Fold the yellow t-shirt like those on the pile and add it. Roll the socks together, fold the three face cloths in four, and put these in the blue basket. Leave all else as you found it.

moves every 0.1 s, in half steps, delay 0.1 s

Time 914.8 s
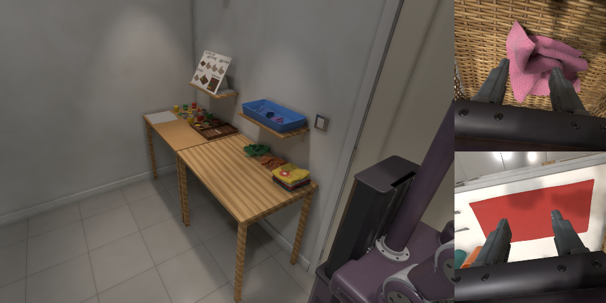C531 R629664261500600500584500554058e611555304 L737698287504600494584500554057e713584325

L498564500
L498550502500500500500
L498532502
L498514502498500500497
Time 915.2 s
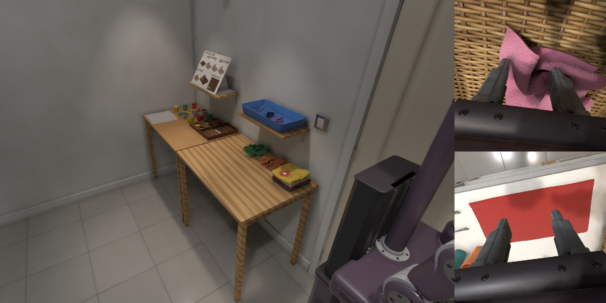C531 R629664261500600500584500554058e611555304 L737712287504600495584500554057e716594319

hold
L500498502500500500500
hold
hold
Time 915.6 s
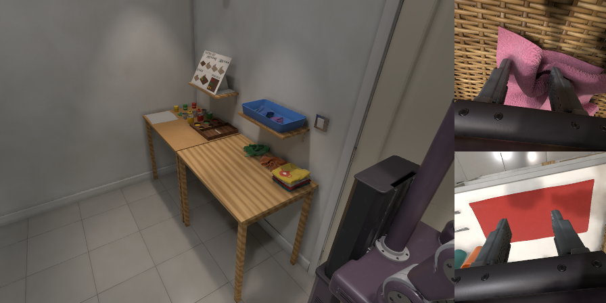C531 R629664261500600500584500554058e611555304 L737713287504600494584500554054e717596319

hold
L498498500500500500503
L498498502500500500503
L500500502
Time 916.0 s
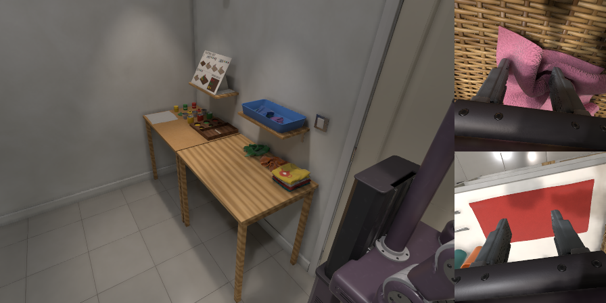C531 R629664261500600500584500554058e611555304 L737713287504600495584500554057e717596318

L500500502500500500497
hold
hold
hold
L500498500498500500490
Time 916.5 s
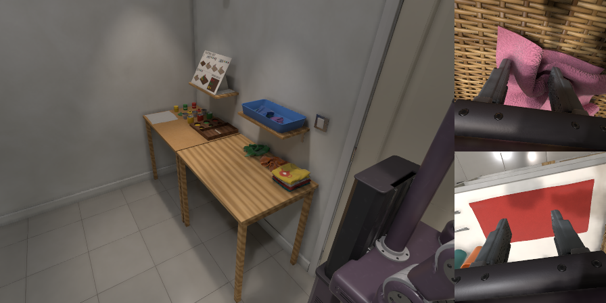C531 R629664261500600500584500554058e611555304 L737714287504600495584500554054e717596318

hold
L498498502500500500500
hold
L500498502500500500490
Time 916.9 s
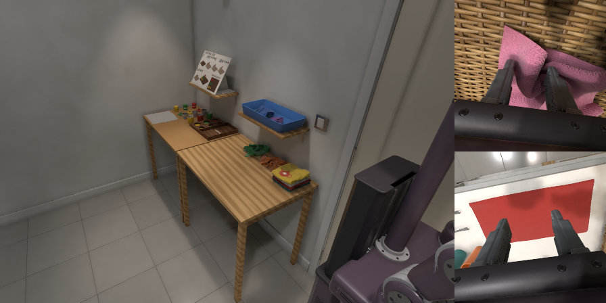C531 R629664261500600500584500554058e611555304 L737714287503600494584500553044e717596318

hold
L498500502500500500497
hold
hold
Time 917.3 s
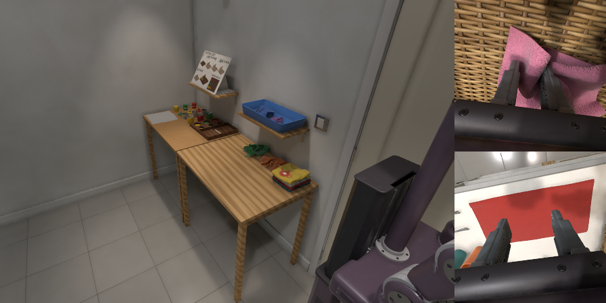C531 R629664261500600500584500554058e611555304 L737714287503600494584500553031e717596318

L500498500
L500498500500500500490
hold
hold
hold
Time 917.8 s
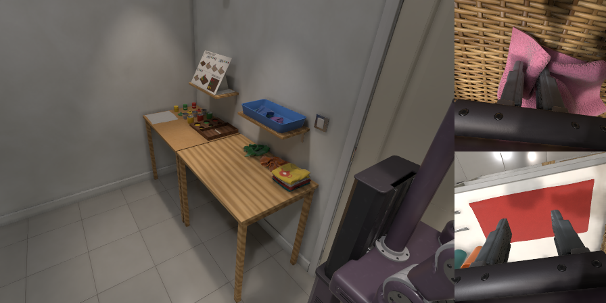C531 R629664261500600500584500554058e611555304 L737714286503600494584500553021e717596318

L498498502500500500490
hold
hold
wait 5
L500498502500500500493
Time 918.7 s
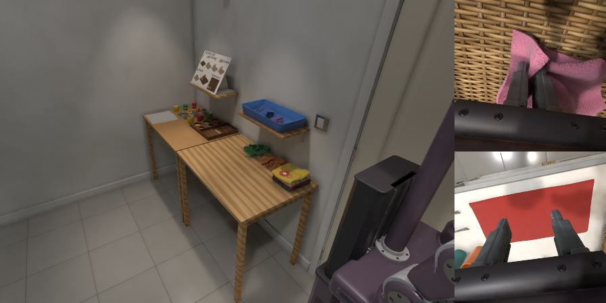C531 R629664261500600500584500554058e611555304 L737714287503600495584500554013e717596318

hold
hold
hold
L500500502498500500495
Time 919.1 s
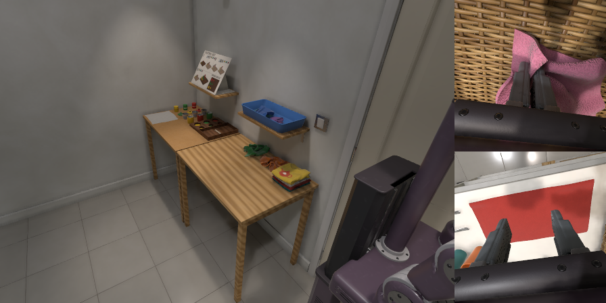C531 R629664261500600500584500554058e611555304 L737713287503600495584500554009e717596318

L500500502498500500495
hold
hold
L498492500
L498480502
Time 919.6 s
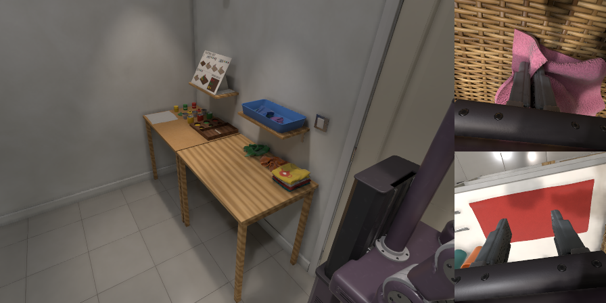C531 R629664261500600500584500554058e611555304 L737713287503600494584500554008e717596319

L500460502500500498500
L500434504498500498500
L498418504496500498500
L499414506498500498500
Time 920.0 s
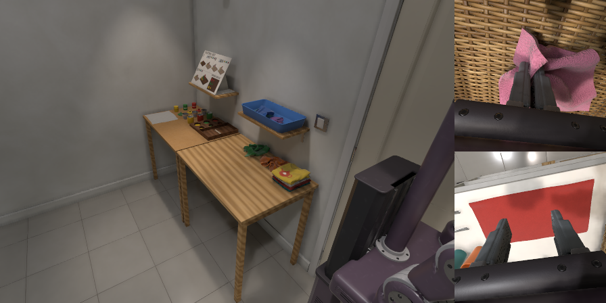C531 R629664261500600500584500554058e611555304 L737705287505600493584500554008e715589322

L500414504496500498500
L500414504494500497500
L501412506491500495500
L503412506491500495500
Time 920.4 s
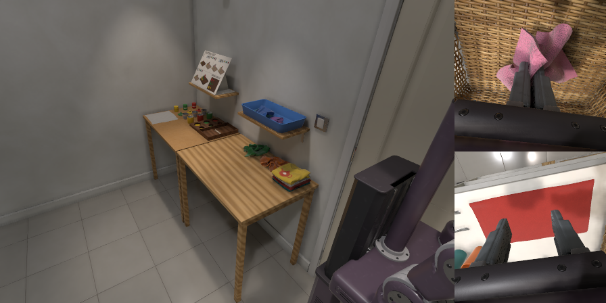C531 R629664261500600500584500554058e611555304 L737686288507599489584500554008e709576331

L503414506491500495500
L503412506489500493500
L501412506489500493500
L501414508489500493500
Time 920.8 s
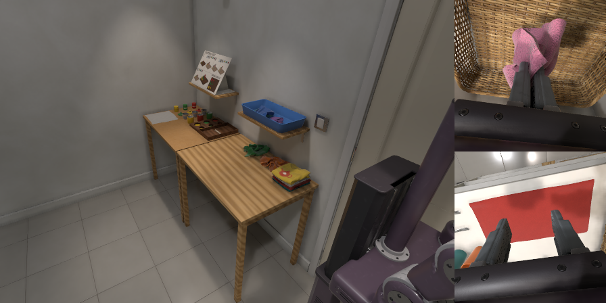C531 R629664261500600500584500554058e611555304 L738667289512598481584500554008e702565343

L501414508489500493500
L501412508487500493500
L499412508487500491500
L497412510485500491500
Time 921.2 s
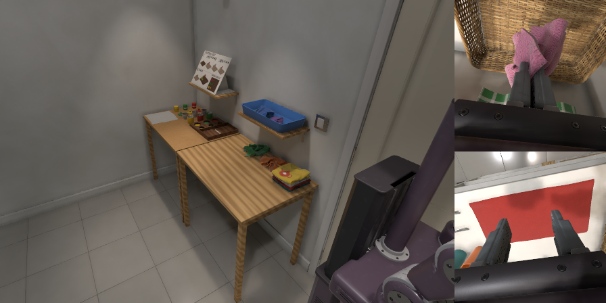C531 R629664261500600500584500554058e611555304 L738649290517595473584500554008e695559355

L495412513485500491500
L493414515485500489500
Re498500500 L491412515485500489500e461480556
L491414515485502489500e463482554
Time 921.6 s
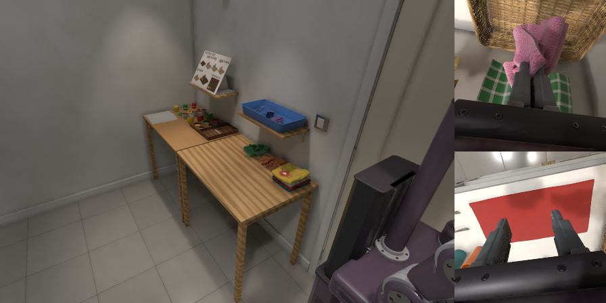C531 R629664261500600500584500554058e611555304 L737630293524589463584500554008e686555368

L493426513485502491500e468494545
L493446511489500493500e477500532
L495466509494500497500e486500520
hold
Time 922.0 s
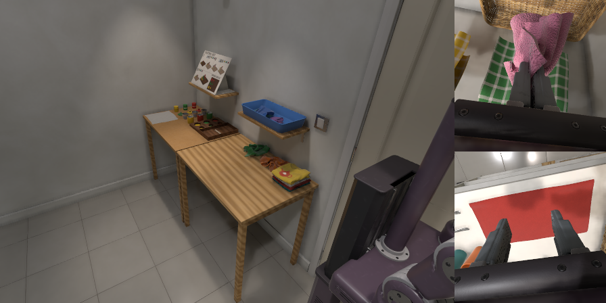C531 R629664261500600500584500554058e611555304 L735614296530583454584500554008e679553378

hold
hold
hold
L500498502
